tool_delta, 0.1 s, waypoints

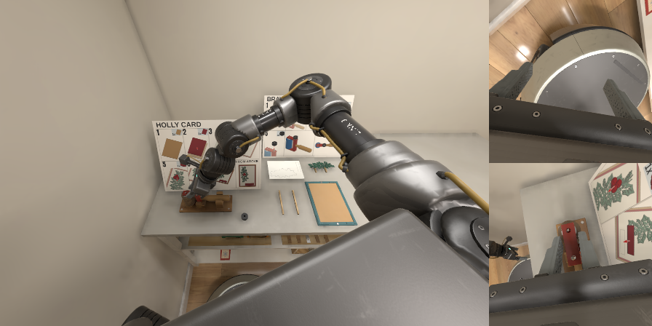R -199 524 321, -60 80 0, 0 0 100, 25. L -256 1067 -112, 17 97 19, 70 -26 67, 110. Head -22 49. Camera 1445, 0 75 66, 100 0 0

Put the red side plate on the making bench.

R500500500500500499490 L500501500500500500500 E502500
